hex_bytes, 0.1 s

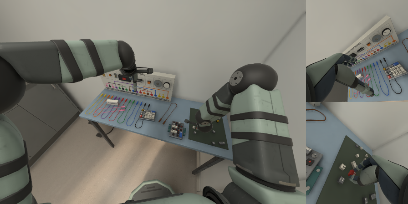R 306 622 340, 0 100 0, 65 0 76, 5, tips 12 28 105, 13 53 106, 5 37 58, -8 35 51. L -93 324 429, 0 100 0, 13 0 -99, 81, tips 13 10 103, 18 -89 104, 3 -89 105, -11 -90 102. Base. Camera 685, 0 73 68, 100 0 0

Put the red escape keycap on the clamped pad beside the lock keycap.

8B37F87FC7FB8045D2FFF800800800800800800800800800800800800800800800800800800000800800800800800800800800800800800800800800800
